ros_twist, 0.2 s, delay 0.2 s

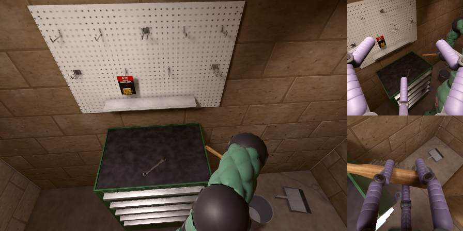R 77 -643 1106, 2 -85 -53, -81 -33 49, 42. L 321 81 1723, 18 -98 -7, -92 -19 34, 102. Camera 24 -62 1987, 45 -53 -72, -76 -65 0

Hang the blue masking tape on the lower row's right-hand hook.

right_twist: {linear: {x: -0.099, y: -0.128, z: -0.215}, angular: {x: 0.00, y: 0.45, z: 0.49}}
right_gripper: {position: 0.033}
left_twist: {linear: {x: -0.002, y: -0.004, z: 0.000}, angular: {x: 0.00, y: 0.00, z: 0.00}}
left_gripper: {position: 0.102}
